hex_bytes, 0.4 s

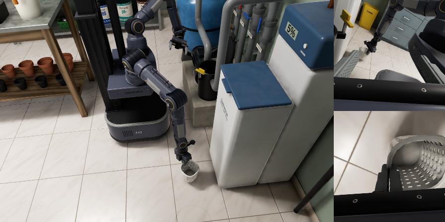R 42 1362 816, 8 99 -9, 66 -12 -74, 2. L 34 927 1474, -7 7 -100, -92 -39 3, 110. Camera 1497, -4 72 69, 100 5 0

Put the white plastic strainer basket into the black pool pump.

7F07E867B800800800FFF800800801800800800000
